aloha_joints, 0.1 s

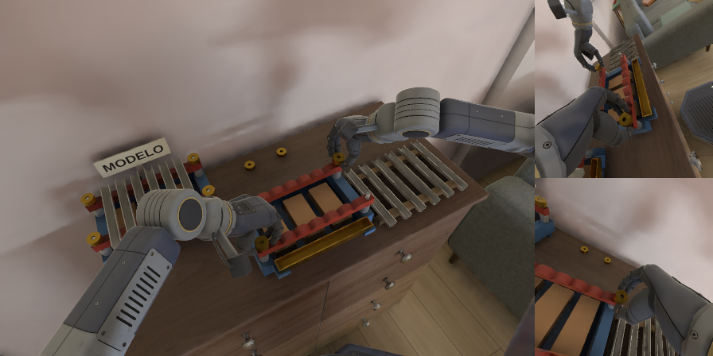R joints 53 59 -86 118 31 -85 70, 474 -147 1027, 5 17 -98, 98 -19 2, 27, tips 15 26 124, 24 69 126, 6 67 125, -10 43 56, -22 42 51. L joints 59 80 -95 110 101 -58 -36, 390 113 1027, -2 -1 -100, -16 99 0, 28, tips 14 -26 124, 24 -68 126, 6 -68 125, -10 -42 58, -22 -41 53. Torso joints 665. Base. Camera 115 224 1588, 56 -28 -78, -53 -85 -7
[1.033, 1.402, -1.656, 1.916, 1.763, -1.005, -0.629, 0.29, 0.014, -0.026, 0.124, 0.024, -0.068, 0.126, 0.006, -0.068, 0.125, -0.010, -0.042, 0.058, -0.022, -0.041, 0.053, 0.931, 1.025, -1.496, 2.056, 0.539, -1.477, 1.221, 0.28, 0.015, 0.026, 0.124, 0.024, 0.069, 0.126, 0.006, 0.067, 0.125, -0.010, 0.043, 0.056, -0.022, 0.042, 0.051, 0.665, 0.000, 0.000, 0.000]

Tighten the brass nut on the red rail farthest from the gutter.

[1.033, 1.402, -1.656, 1.915, 1.763, -1.005, -0.631, 0.30, 0.015, -0.025, 0.124, 0.024, -0.069, 0.125, 0.006, -0.068, 0.125, -0.011, -0.041, 0.062, -0.022, -0.040, 0.056, 0.883, 1.050, -1.479, 2.021, 0.574, -1.449, 1.164, 0.29, 0.015, 0.025, 0.124, 0.024, 0.068, 0.126, 0.006, 0.068, 0.125, -0.010, 0.042, 0.058, -0.021, 0.041, 0.051, 0.666, 0.000, 0.000, 0.000]
